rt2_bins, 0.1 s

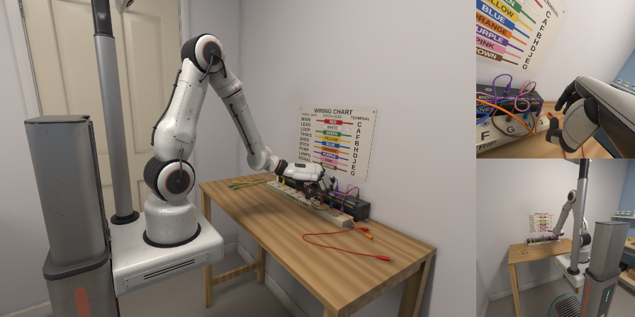R 630 -74 114, 47 -23 -85, 58 -64 50, 7, tips 24 46 154, 25 87 157, 9 62 105, -14 57 94, -30 55 85. Base. Camera -81 -642 472, 48 84 -24, 87 -50 1

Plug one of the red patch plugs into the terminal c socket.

0 126 118 127 138 124 109 242 128 128 128 128 128 128 128 128 128 128 128 128 128 128 128 128 128 128
